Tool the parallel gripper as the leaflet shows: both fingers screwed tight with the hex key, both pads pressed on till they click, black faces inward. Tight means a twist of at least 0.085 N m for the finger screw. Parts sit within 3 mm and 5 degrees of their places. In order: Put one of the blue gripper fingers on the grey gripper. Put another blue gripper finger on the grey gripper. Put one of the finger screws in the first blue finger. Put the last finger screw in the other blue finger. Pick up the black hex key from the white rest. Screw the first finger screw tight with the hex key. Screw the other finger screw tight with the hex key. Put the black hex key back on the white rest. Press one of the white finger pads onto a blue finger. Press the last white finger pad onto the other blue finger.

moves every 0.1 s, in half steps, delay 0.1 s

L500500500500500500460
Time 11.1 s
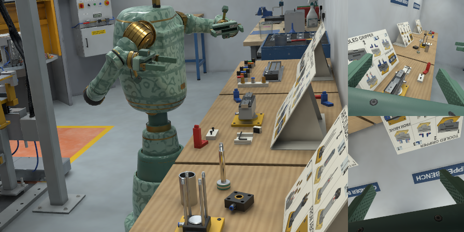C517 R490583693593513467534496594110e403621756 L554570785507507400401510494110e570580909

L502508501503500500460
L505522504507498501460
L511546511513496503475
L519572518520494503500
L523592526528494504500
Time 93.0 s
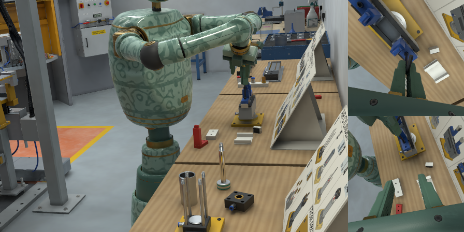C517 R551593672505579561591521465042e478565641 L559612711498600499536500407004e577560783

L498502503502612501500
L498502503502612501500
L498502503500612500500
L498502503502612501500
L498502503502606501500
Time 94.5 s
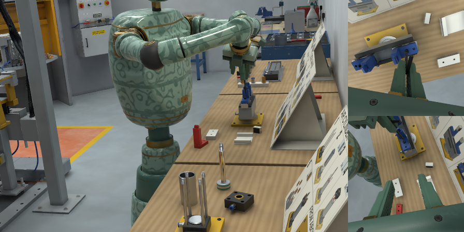C517 R551593672505579561591521465042e478565641 L559607711503600500435502424004e576566780

L500496500497390500500
L500496500497392500500e501466506
L500498500497390500500
L499498502497390500500
L499498502497390500500
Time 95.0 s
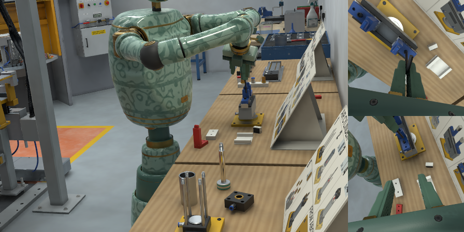C517 R551593672505579561591521465042e478565641 L559607711503600500532499405004e576556782

L499498502497390500500
L500498500497390500500
L500498500496390502500
L500498500496390502500
L500496500497392500500
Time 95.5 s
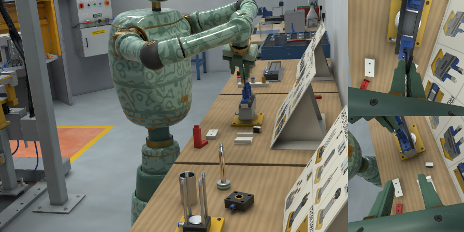C517 R551593672505579561591521465042e478565641 L559607711503600499598497478004e575545782

L499496502499392502500
L500498500496390502500
L498498499496390502500
L499498502496390502500
L500496500497392500500
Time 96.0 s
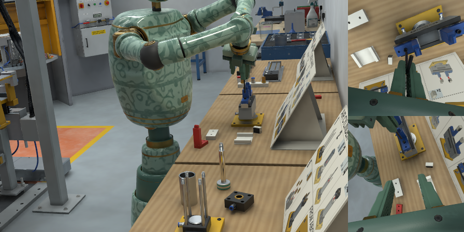C517 R551593672505579561591521465042e478565641 L559607711503600499569499572004e570534781

L500498500499398502500e481474492
L500498500499436502500
L499498502499476502500
L499498502e503504500
Le504506501
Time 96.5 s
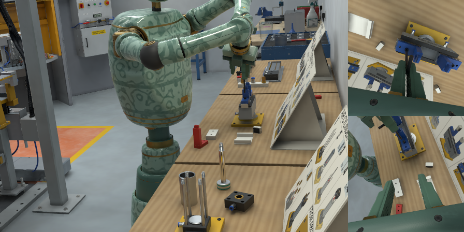C517 R551593672505579561591521465042e478565641 L559607711502600500517500599004e566528780

hold
L500500500
L499508502
L499516502500502500500
L499518502
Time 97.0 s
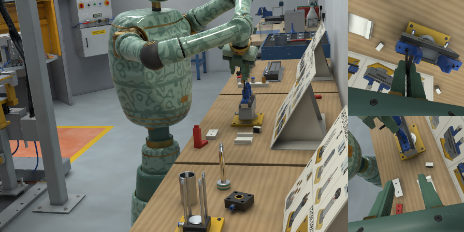C517 R551593672505579561591521465042e478565641 L559608711502600500517500599004e567529780

L499518502
L499514502
L499510502498508499500
L499506502498546499500
L497504500500588500500
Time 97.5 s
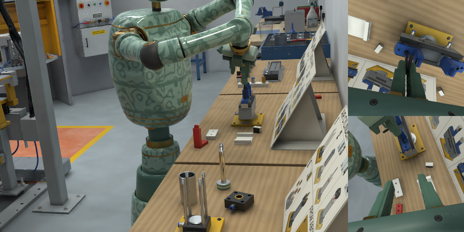C517 R551593672505579561591521465042e478565641 L559612711503600499524500597004e568532779

L497504500502608501500
L499504502500612500500
L498504503500612500500
L498504503500612500500
L498504503500612500500
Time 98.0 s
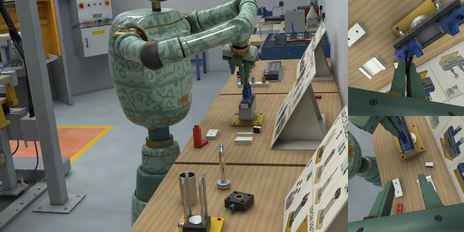C517 R551593672505579561591521465042e478565641 L559612711501600497594500534004e574542782

L498504503501612498500
L498506503501610498500
L499506502502612501500
L499506502502612501500
L498506503500612500500
